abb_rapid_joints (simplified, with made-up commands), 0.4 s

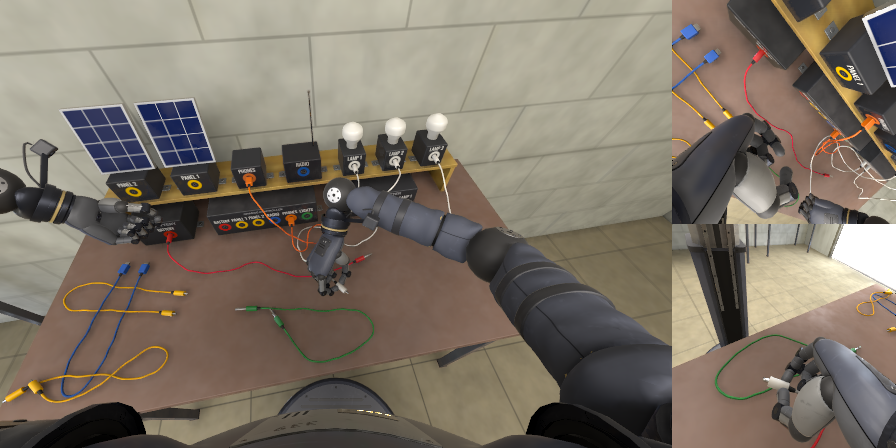R joints 57 11 -76 76 97 -97 -63, 376 -8 76, -27 -33 -91, -70 71 -5, 0, tips 17 35 106, 18 57 108, 7 45 62, -10 42 56, -22 42 51. L joints 4 61 10 98 98 -88 98, 466 368 231, 16 -95 -26, -19 -28 94, 7, tips 18 -32 106, 18 -63 108, 6 -44 74, -10 -40 66, -22 -39 59. Torso joints 771. Base. Head 0 53. Camera 125 0 655, 61 0 -80, 0 -100 0
T_ROB_R: MoveAbsJ [56.8,11.4,-76.4,75.6,97.1,-97.4,-63.0], v10, fine, tool0;
T_ROB_R: g_MoveTo 0.4;
T_ROB_R: Set_thumb [17.3,35.4,106.2];
T_ROB_R: Set_index [18.4,56.7,108.5];
T_ROB_R: Set_middle [6.8,44.9,62.3];
T_ROB_R: Set_ring [-10.2,41.8,56.3];
T_ROB_R: Set_little [-21.8,41.5,50.9];
T_ROB_L: MoveAbsJ [3.7,61.2,10.1,97.8,97.9,-87.9,98.4], v10, fine, tool0;
T_ROB_L: g_MoveTo 6.6;
T_ROB_L: Set_thumb [17.5,-31.7,106.5];
T_ROB_L: Set_index [17.7,-62.8,108.2];
T_ROB_L: Set_middle [6.1,-43.7,74.1];
T_ROB_L: Set_ring [-9.9,-40.3,65.8];
T_ROB_L: Set_little [-21.6,-39.2,59.5];
Set_torso [771.3];
Set_base [0.0,0.0,0.0];
Set_head [0.0,52.7];

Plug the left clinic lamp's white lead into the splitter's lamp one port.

T_ROB_R: MoveAbsJ [57.3,18.6,-71.0,86.1,98.1,-91.9,-44.0], v150, fine, tool0;
T_ROB_R: g_MoveTo 0.0;
T_ROB_R: Set_thumb [20.5,57.3,92.1];
T_ROB_R: Set_index [23.4,35.6,93.4];
T_ROB_R: Set_middle [6.8,44.9,62.2];
T_ROB_R: Set_ring [-10.1,43.2,55.6];
T_ROB_R: Set_little [-21.6,42.1,51.1];
T_ROB_L: MoveAbsJ [3.7,61.2,10.0,97.7,97.8,-87.8,98.3], v10, fine, tool0;
T_ROB_L: Set_thumb [17.4,-31.8,106.5];
T_ROB_L: Set_index [17.2,-62.5,108.1];
T_ROB_L: Set_middle [5.7,-43.2,74.0];
T_ROB_L: Set_ring [-9.9,-40.4,65.5];
T_ROB_L: Set_little [-21.8,-39.2,59.2];
Set_torso [772.5];
